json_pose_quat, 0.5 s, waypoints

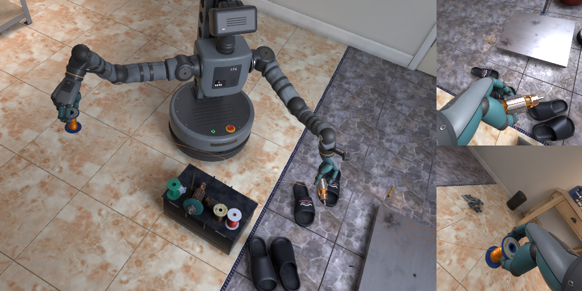R 287 -643 588, 4 -16 -99, 84 -53 13, 27, tips 16 24 123, 24 70 125, 7 63 125, -10 43 55, -22 42 50. L 633 260 374, 34 -44 -83, 1 -88 47, 34, tips 14 -20 125, 24 -70 126, 6 -68 126, -10 -43 56, -22 -42 51. Camera 1254 -508 1595, -57 26 -78, 29 95 11
{"right": {"position": [0.287, -0.643, 0.588], "rotation": [0.082, 0.876, 0.475, -0.020], "gripper": 0.027, "thumb": [0.016, 0.024, 0.123], "index": [0.024, 0.070, 0.125], "middle": [0.007, 0.063, 0.125], "ring": [-0.010, 0.043, 0.055], "little": [-0.022, 0.042, 0.050]}, "left": {"position": [0.633, 0.260, 0.374], "rotation": [0.238, 0.956, 0.048, 0.164], "gripper": 0.034, "thumb": [0.014, -0.020, 0.125], "index": [0.024, -0.070, 0.126], "middle": [0.006, -0.068, 0.126], "ring": [-0.010, -0.043, 0.056], "little": [-0.022, -0.042, 0.051]}}

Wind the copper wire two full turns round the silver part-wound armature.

{"right": {"position": [0.285, -0.647, 0.586], "rotation": [0.083, 0.877, 0.472, -0.023], "gripper": 0.012, "thumb": [0.016, 0.049, 0.116], "index": [0.022, 0.055, 0.121], "middle": [0.006, 0.052, 0.120]}, "left": {"position": [0.630, 0.261, 0.381], "rotation": [0.278, 0.944, 0.065, 0.166], "gripper": 0.019, "thumb": [0.018, -0.057, 0.112], "index": [0.022, -0.051, 0.120], "middle": [0.006, -0.051, 0.119], "ring": [-0.011, -0.043, 0.056], "little": [-0.021, -0.041, 0.052]}}
